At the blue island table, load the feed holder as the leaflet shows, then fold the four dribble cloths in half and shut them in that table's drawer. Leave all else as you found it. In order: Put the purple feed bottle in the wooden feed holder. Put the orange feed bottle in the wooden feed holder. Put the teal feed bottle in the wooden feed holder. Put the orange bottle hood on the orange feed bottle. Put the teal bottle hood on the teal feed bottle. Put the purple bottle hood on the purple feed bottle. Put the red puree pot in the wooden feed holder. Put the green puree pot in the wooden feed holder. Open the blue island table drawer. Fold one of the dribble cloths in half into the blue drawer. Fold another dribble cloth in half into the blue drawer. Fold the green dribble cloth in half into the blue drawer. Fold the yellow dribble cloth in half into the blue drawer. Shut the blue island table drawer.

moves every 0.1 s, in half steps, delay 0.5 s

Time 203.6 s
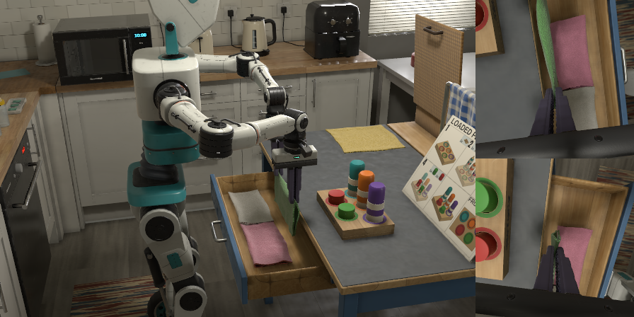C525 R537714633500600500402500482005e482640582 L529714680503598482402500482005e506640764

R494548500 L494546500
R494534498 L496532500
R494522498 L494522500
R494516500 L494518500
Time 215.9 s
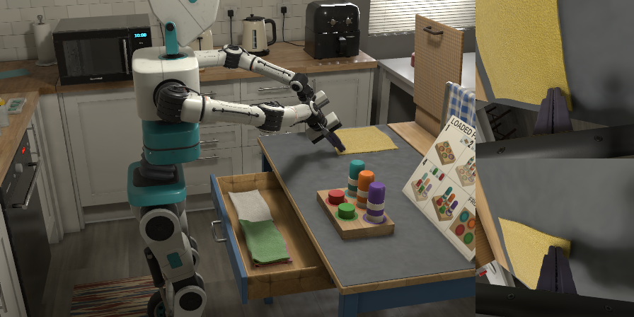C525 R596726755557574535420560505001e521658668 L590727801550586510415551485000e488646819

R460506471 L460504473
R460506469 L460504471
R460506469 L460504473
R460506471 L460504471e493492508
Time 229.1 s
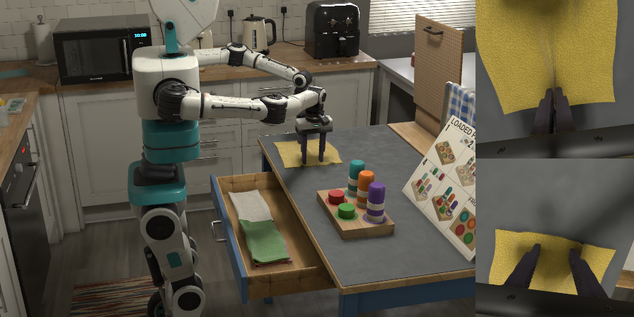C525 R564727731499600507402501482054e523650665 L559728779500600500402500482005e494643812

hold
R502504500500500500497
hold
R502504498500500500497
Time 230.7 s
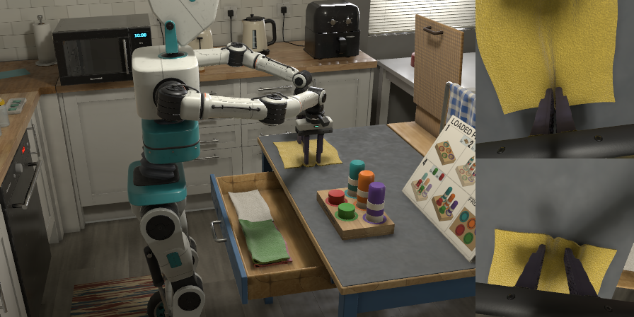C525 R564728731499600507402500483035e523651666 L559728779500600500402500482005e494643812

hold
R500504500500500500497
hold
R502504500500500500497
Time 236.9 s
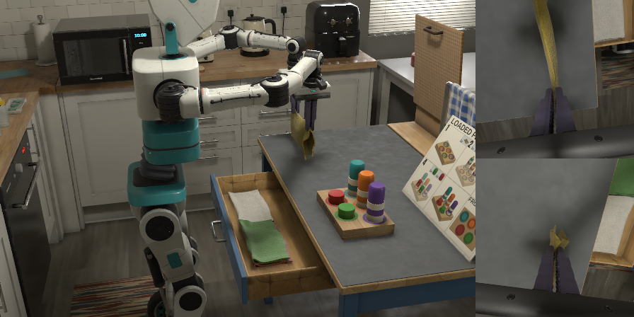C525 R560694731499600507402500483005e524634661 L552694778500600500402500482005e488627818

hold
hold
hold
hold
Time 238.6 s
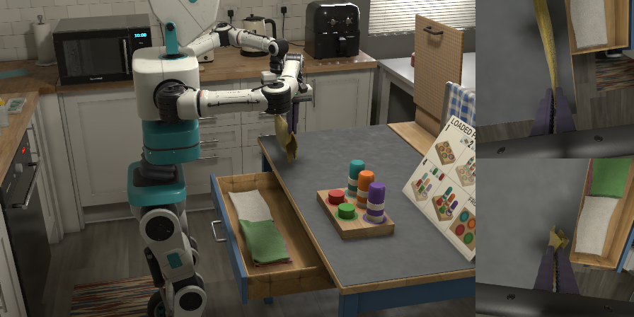C525 R542694723500600507402501483005e525634646 L534694771501600500402501482005e482626825

R464508445 L464506447
R479526456496500502500 L479526456
R496546468494500500500 L494546469
R504558474494500500500 L502556476
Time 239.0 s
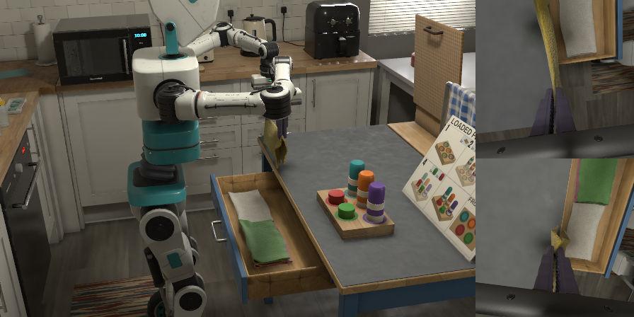C525 R534695715501600506402502483005e523635635 L525695762500600500402500482005e483624824

R504558476496500500500 L504558476
R502556474496500500500 L504556474
R502552474496500500500 L502552476
R501530484 L501532486
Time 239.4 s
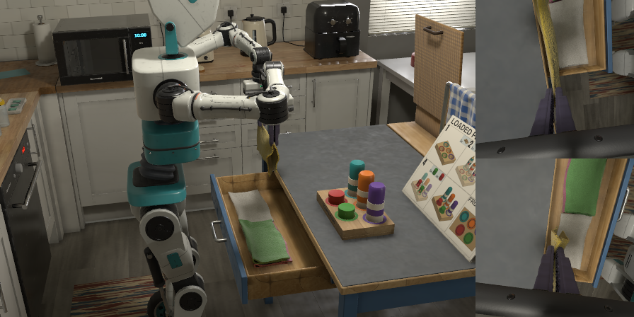C525 R526697702500600503402501483005e521635625 L517698749500600500402500482005e488624818

R500508494
R500500500 L500500500
hold
hold
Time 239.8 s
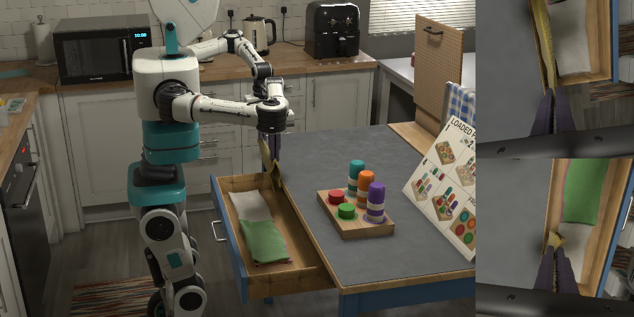C525 R526709697500600499402500483005e520641622 L518709745500600500402500482005e492631814

hold
hold
hold
hold
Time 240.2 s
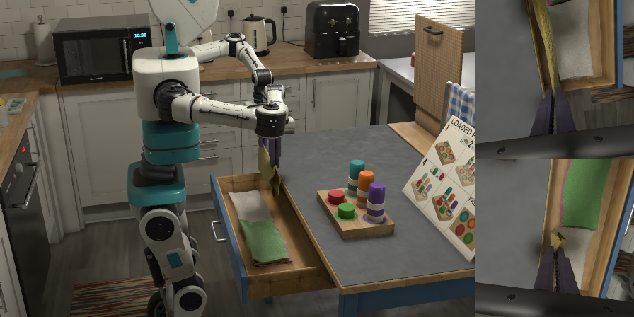C525 R527714694501600498402500483005e519643621 L518714742500600500402500482005e494633812

hold
hold
hold
hold
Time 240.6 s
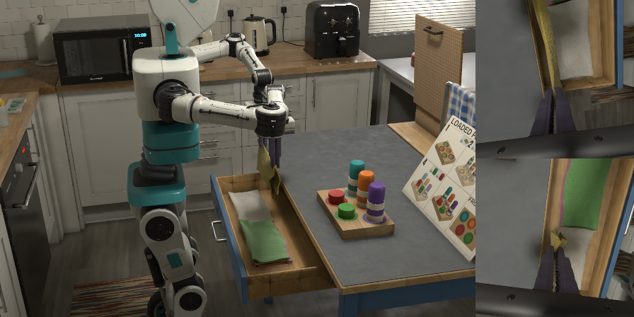C525 R527714694501600498401500483005e519643621 L518714742500600500402500482005e494633812

hold
hold
hold
hold
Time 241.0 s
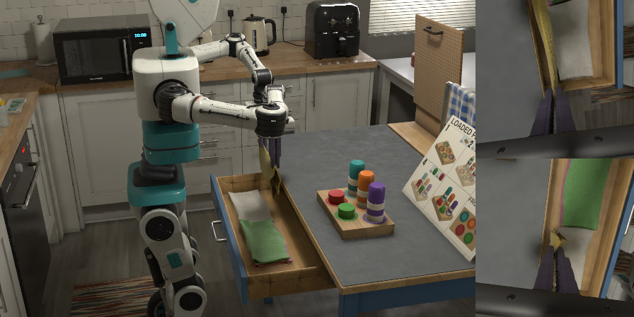C525 R527714694501600498401500483005e519643621 L518714742500600500402500482005e494633812

hold
hold
hold
hold
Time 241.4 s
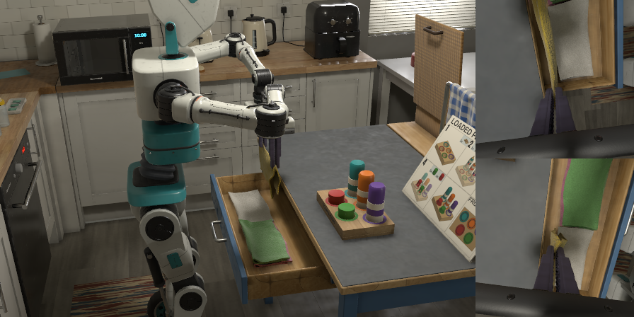C525 R527714694501600498402500483005e519643621 L518714742500600500402500482005e494633812

hold
hold
hold
hold
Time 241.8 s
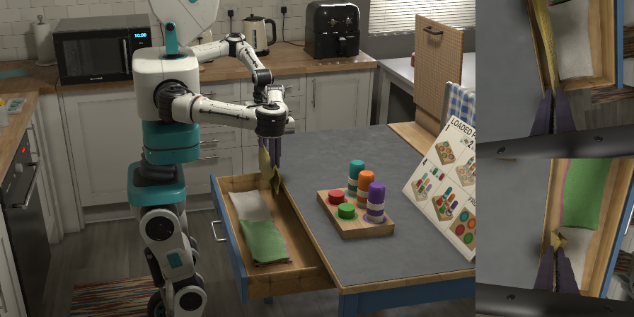C525 R527714694501600498402500483005e519643621 L518714742500600500402500482005e494633812

hold
hold
hold
hold
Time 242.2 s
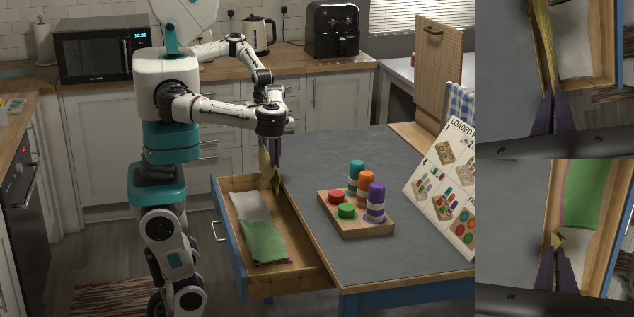C525 R527714694501600498402500483005e519643621 L518714742500600500402500482005e494633812

hold
hold
hold
hold
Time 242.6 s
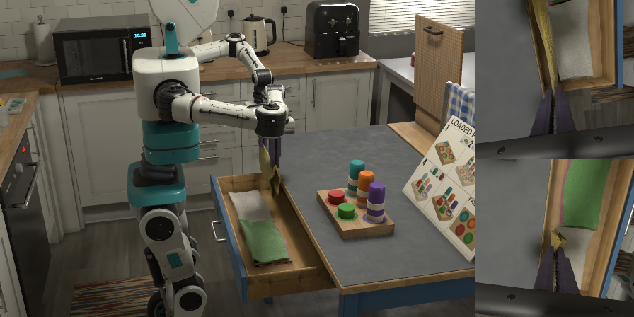C525 R527714694501600498401500483005e519643621 L518714742500600500402500482005e494633812

R500520500 L500520500e502500496
R502542500 L500540500e504514494
R502548500 L502548502e504522496
R502546500 L502548502e504524494
R500548500 L500548500
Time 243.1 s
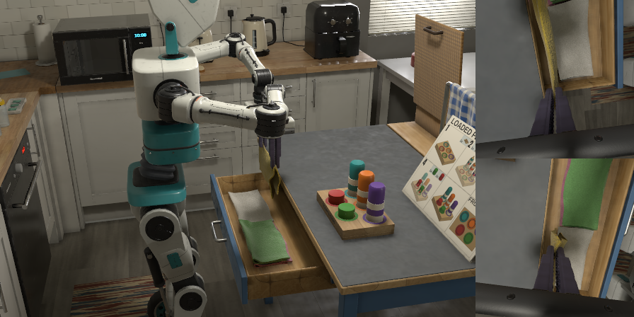C525 R527714694501600498401500483005e519643621 L518714742500600500402500482005e494633812

R500546498 L500546500
R500534498500500498500 L498534500
R494522498 L494522500
R492516499 L494516500
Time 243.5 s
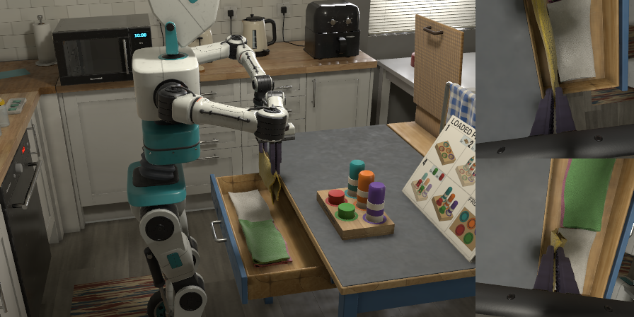C525 R527720694500600498401500483005e519646621 L518720742500600500402500482005e494635811

R492518497 L492516499
R486518497 L486516497
R482514497 L480516497
R480512495 L478514496
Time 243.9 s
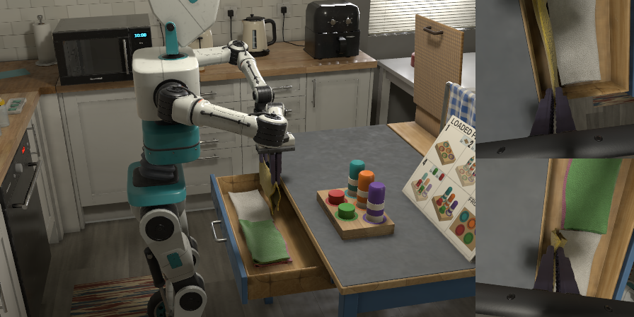C525 R527731694501600498401500483005e518651622 L518731742500600500402500482005e495641810

R476514494 L478514496
R476516496 L478514496
R478514496 L478514496
R478512496 L478514496
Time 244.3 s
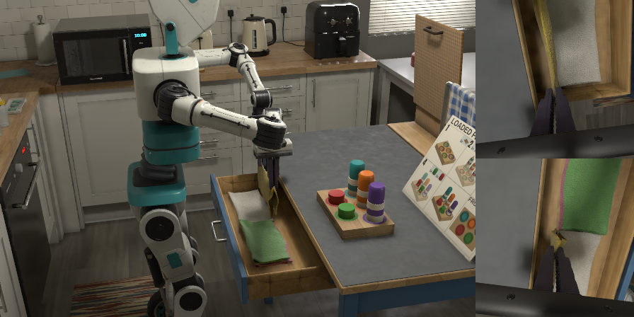C525 R525735694501600498402501483005e518653622 L516735741500600500402500482005e495643810

R478514496 L478514496
R478514496 L478514496
R478514494e498502498 L476514496
R478516494 L478514496
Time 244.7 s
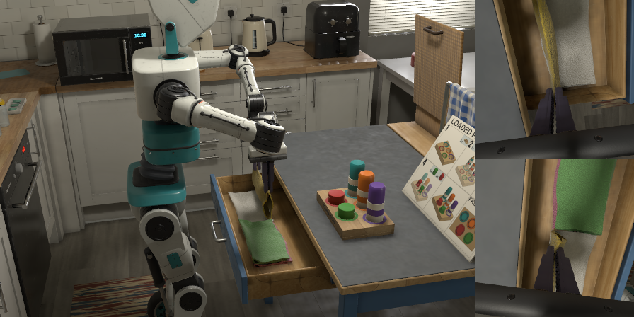C525 R520738693501600498402501483005e517655621 L511738740500600500402500482005e495645810

R480516497 L480516497
R480518497502500502500 L482518497
R482518497 L480518497
R482518497 L480518497e502508494
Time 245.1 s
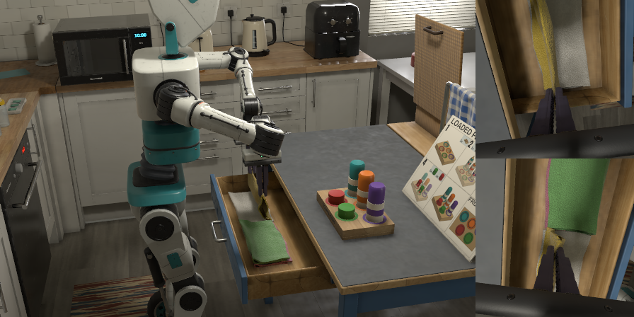C525 R516741692501600498401501483005e516657620 L507741740500600500402500482005e495648809

R480518497502500500500 L482518497e502508494
R480518497 L482518497e503508492
R482518497 L480518497e500512494
R482520497 L482518497
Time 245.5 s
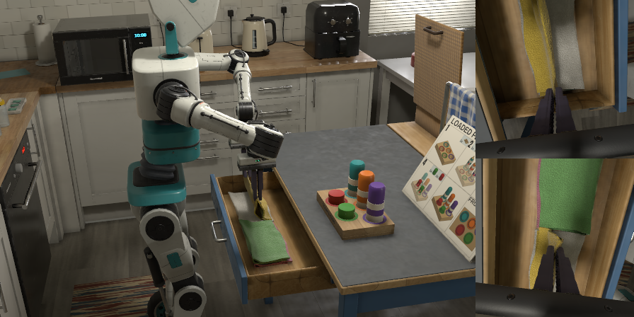C525 R510745691501600499401501483005e516659620 L502745739500600500402500482005e495650809

R482520497502500500500 L482520499
R482518497 L482520497
R482518497502500500500 L482518497
R484518497 L486516497
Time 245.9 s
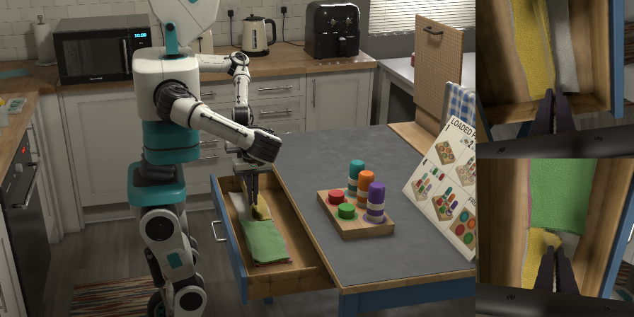C525 R506749691501600500401501483005e514661619 L498749738500600500402500482005e495652807

R488516497 L486516497
R488516497502500500500 L488516499
R486514499 L488516499
R486514499 L486514499
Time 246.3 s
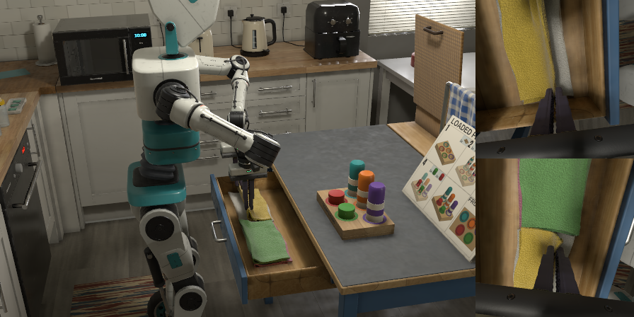C525 R502753690501600501401501483005e513664618 L493753737500600500402500482005e495656806

R488514499 L486514499
R492508497502500500500
L498502500
hold
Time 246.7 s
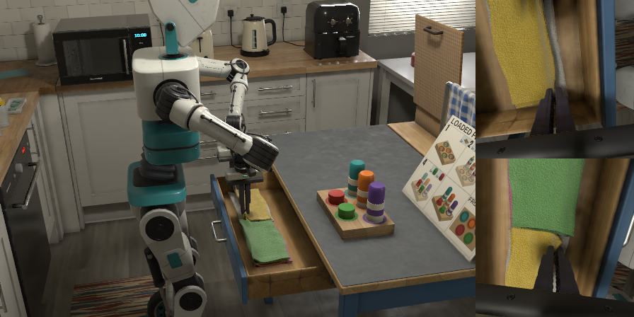C525 R499757689500600502402501483005e512667617 L490757737500600500402500482005e495659805

R500500500
R500500500500500502519 L500500500500500500519
R498500500 L496500500
R496498498 L494498500
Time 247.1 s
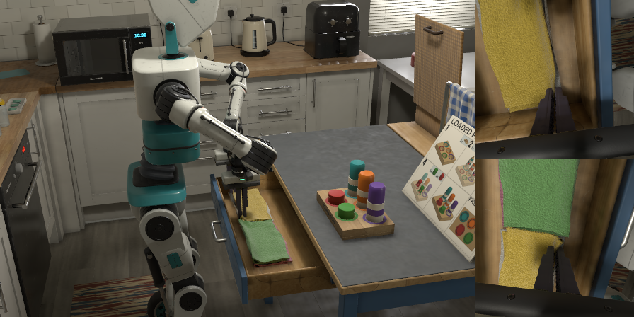C525 R497760689500600503402501483005e510669617 L488760736500600500402500482005e494661805

hold
R498500500 L498500498
R494500500 L494500498
R486498499 L488498497498500502500
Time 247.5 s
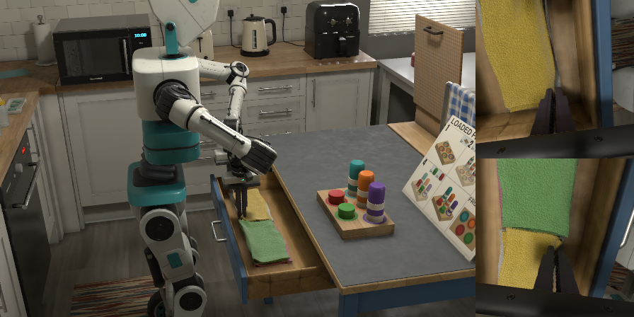C525 R496760689500600504402500483005e510669617 L488760736500600500402500482005e494661805

R484498497 L484498497496500504500
R486498497 L486498497
R486500497 L486498497498500502500
R486498497 L486496497496500502500
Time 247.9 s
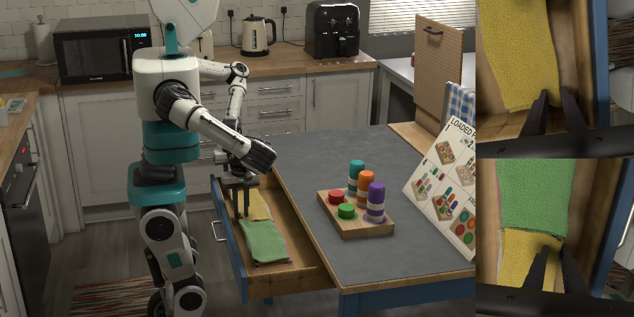C525 R496759689500600504402500483024e510669616 L487759736500600500402500482024e494661805

R492486499 L492486499498500504500
R500474500 L500476500
R504470500 L506470500500500502500
R504470500e510478501 L504468502
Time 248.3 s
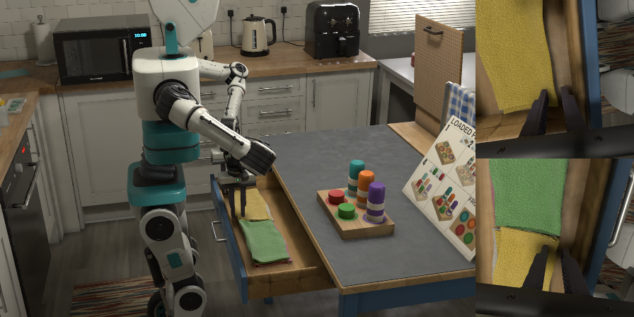C525 R493759688500600504402500483024e510669616 L484759736498600498402498482024e493662806

R506464496502500502500 L506462502498500502500
R507460490504498504500 L510456503e503464512
R507458486504498506500 L510452503498500502500
R509458487503500508500 L510450503
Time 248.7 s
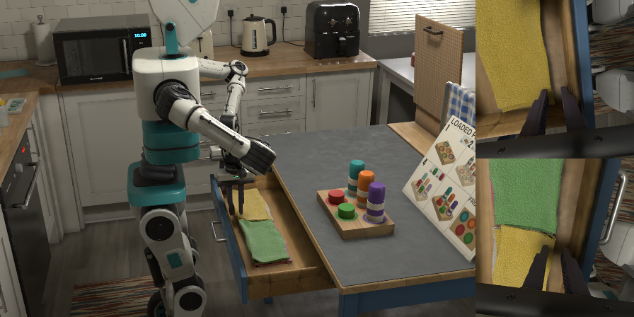C525 R491755688500600504401500483024e510668615 L483755735496600496402496482024e493661807

R509458489505500508500 L510450505
R507460486506500506500 L511452509500500502536
R506470478506500506500 L514450527
R502480472508500505500 L519446545500500498500
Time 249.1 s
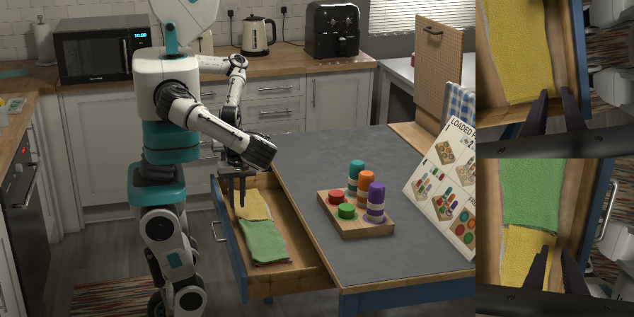C525 R492748687498600505402499482024e510663612 L484748736496600495402495482024e494654810

R500484468508500505500 L520444554502500496500
R498484468508500505500 L520444556
R500484468508500505500 L520446556502500498500
R500484468508498505500 L520448556504500498500e457460537
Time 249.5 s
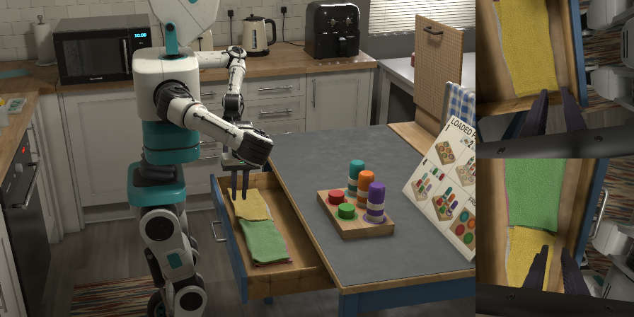C525 R494738683492599510402494482024e507656605 L487735738495600494402493482024e493647813

R498490468508498503500 L518454555504500498500
R496496466506500502500 L518460555504500498500
R492498465504500502500 L518462555504500498500
R494500466504500500500 L518464557504500498500
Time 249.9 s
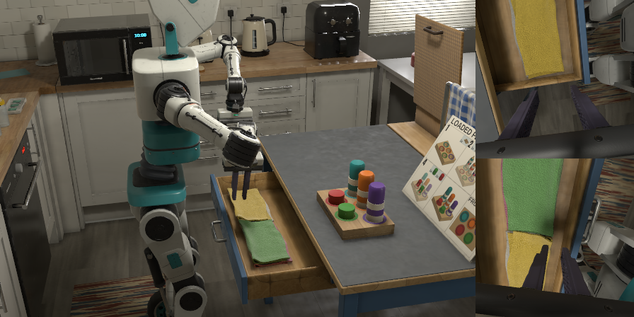C525 R494734676489598516402492481024e498651594 L491722750497600495402496482060e484638824

R494500466506500500500 L516464557504500498500
R496498470506500502500 L514466551504500498500
R497500482 L510480531504500498500
R500500494 L503494510
